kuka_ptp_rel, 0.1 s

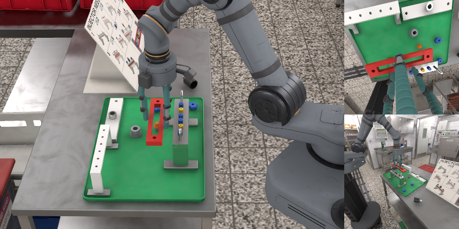R joints -22 16 27 112 -12 47 -76, 547 100 153, 1 1 -100, 94 -34 1, 63. Torso joints 861. Camera -260 906 1090, 53 -56 -63, -74 -67 -3

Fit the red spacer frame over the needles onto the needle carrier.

PTP_REL {A1 1.79, A2 0.30, A3 -1.60, A4 0.64, A5 -0.32, A6 1.17, A7 -2.43}
GRIP(53.0)
